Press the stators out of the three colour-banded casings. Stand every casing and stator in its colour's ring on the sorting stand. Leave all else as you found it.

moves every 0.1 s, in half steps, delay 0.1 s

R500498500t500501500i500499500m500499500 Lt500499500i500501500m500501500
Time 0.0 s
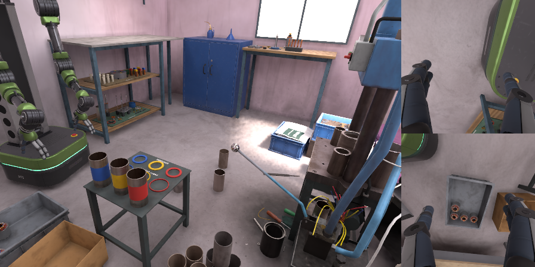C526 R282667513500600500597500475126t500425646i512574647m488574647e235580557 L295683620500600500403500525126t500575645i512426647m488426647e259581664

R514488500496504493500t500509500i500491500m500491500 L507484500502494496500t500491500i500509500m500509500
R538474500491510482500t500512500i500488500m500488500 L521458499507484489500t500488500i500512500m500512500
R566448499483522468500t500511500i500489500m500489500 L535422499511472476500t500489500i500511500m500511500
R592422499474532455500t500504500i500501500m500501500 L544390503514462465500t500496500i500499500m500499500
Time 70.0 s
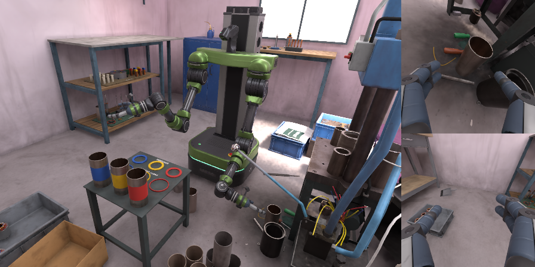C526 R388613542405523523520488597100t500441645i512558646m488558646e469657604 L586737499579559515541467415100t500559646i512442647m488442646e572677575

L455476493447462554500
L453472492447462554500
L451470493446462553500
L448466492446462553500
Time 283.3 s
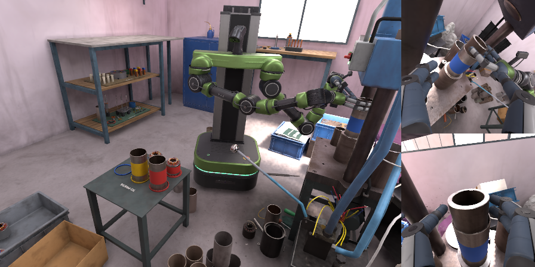C526 R692579510596510475475500403076t500453646i512546647m488546647e571602559 L693578547504530405419445480110t500564646i512437647m488437647e678652605

hold
hold
R492496505t500495500i500505500m500504500
R481494507t500494500i500506500m500506500
R464490511
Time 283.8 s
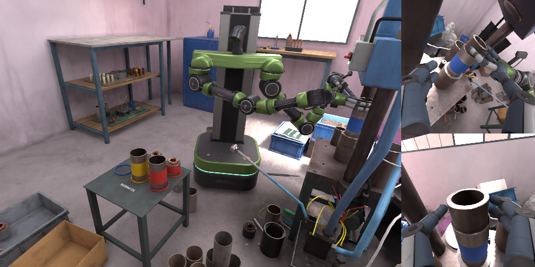C526 R692579510596510475475500403077t500452646i512546647m488547647e571602559 L693578547504530405419445480110t500564646i512437647m488437647e678652605

R445488513t500500499i500499500m500499500 L494500501t500505500i500495500m500495500
R412490515495502503500t500509500i500492500m500492500 L478516502507506503500t500506500i500494500m500494500
R383500509486504508500t500502500i500497500m500497500 L456536501517514508500
R370532492471510518500t500511500i500492500m500492500 L428568498528522515500
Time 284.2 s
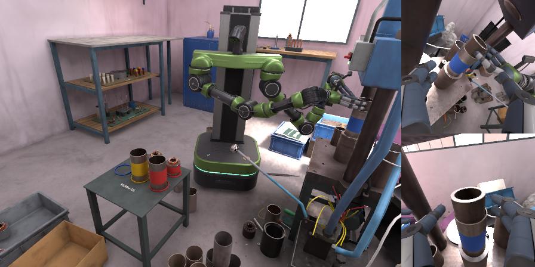C526 R685578512596511474474500403082t500450645i512549647m488549647e568612559 L692579547503530405419445480117t500568646i512433647m488434647e678652605

R370566470456514528500t500498500i500502500m500502500 L408592492539528521500m500499500
R377594454445518537500 L397610482545528526500
R382606447441522542500 L395618471548524531500
R383610446439524545500 L396616454547518537500
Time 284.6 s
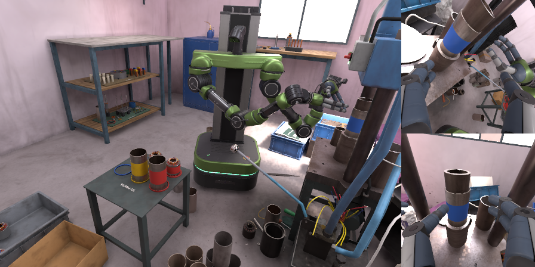C526 R664586509592516466470477407075t500454646i512546647m488546647e560627558 L679592546487546412422441480122t500570646i512431647m488431647e673657602

R384612447439526550500 L399612436543512539500
R383612446441528553500 L401602418539506539500
R383612446442530555500 L402594403533500538500
R382610447446530557500 L403586393529496536500
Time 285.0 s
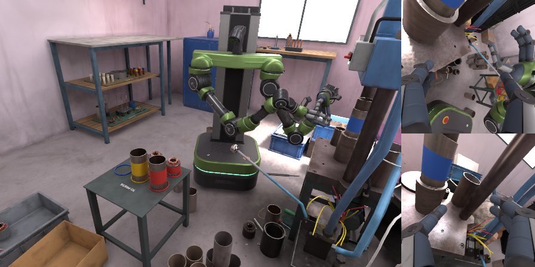C526 R646604500581525447469441426079t500451646i512548647m488548647e553640561 L663611537469562428433432470122t500570646i512431647m488431647e659667593

R380608448450530560500 L402582389525492532500
R379608450455530561500 L404582388521488527500
R379606450458528561500 L407584388518484522500
R378606451462528564500 L406588391517482515500
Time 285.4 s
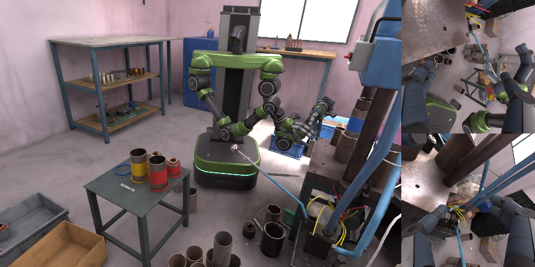C526 R626622491562529427482415450079t500451646i512548647m488548647e547651567 L647625520459566437447427457122t500570646i512431647m488431647e641674587

R376604453465526564500 L408594397515480509500
R373602455469526567500 L408606406515478502500
R371602456473524566500 L410616417516476495500
R373600452478522566500 L415626433516474488500
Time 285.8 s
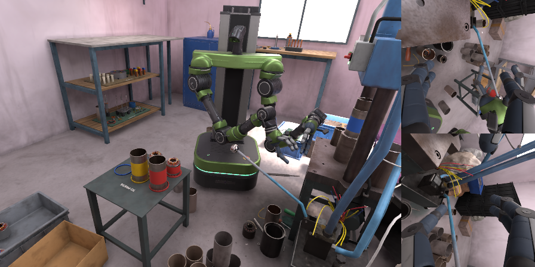C526 R606639483540532414507405469079t500451646i512548647m488548647e540660573 L632640504460569440458428445122t500570646i512431647m488431647e625679589

R381602442483520563500 L420636448516474480500
R415600416487514548500 L432646470516474469500
R451596396 L443654491515474460500
R481582394 L460658518515474448500
